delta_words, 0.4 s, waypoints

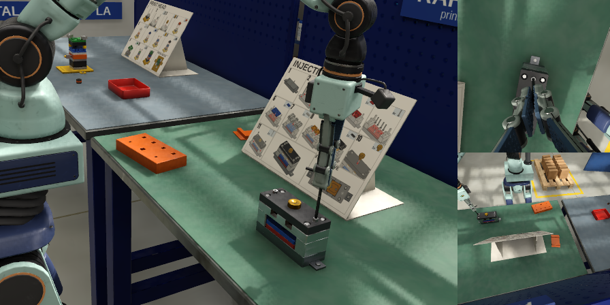R 196 370 807, -2 100 0, -50 -1 -86, 4. Base. Camera 548, 3 39 92, 100 -8 0

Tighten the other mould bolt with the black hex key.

R left 1 down 1 near 2 cw 27 close 4 B500500500
